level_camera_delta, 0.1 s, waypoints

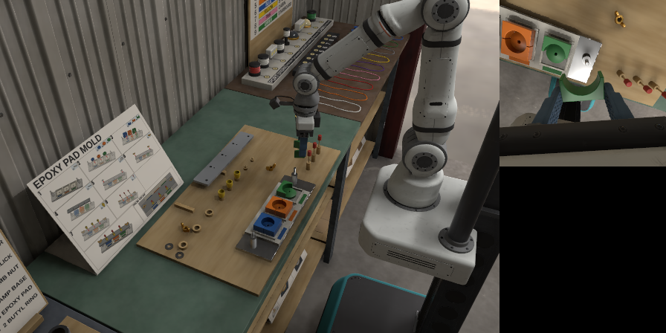R 155 808 1105, 1 100 0, 4 0 100, 55. Base. Camera 986, 0 63 78, 100 0 0

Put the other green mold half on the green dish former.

R488544444500540500494 B499500500
